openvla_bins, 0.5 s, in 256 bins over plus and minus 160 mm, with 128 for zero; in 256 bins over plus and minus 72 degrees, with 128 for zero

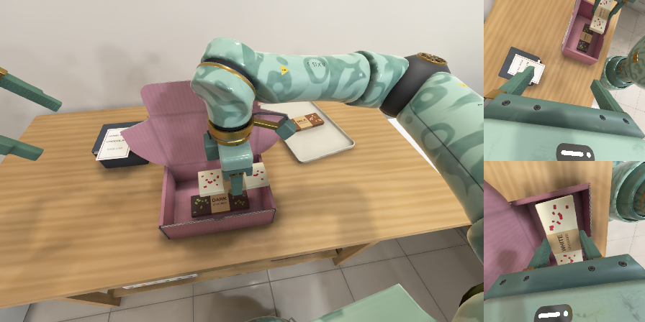R -16 32 412, 1 63 77, 19 76 -62, 54. L -321 -58 325, 54 38 75, 30 74 -60, 110. Base. Camera 464, 0 -63 -78

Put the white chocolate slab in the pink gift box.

107 131 125 128 129 129 112 128 128 128 128 128 128 255 128 128 128
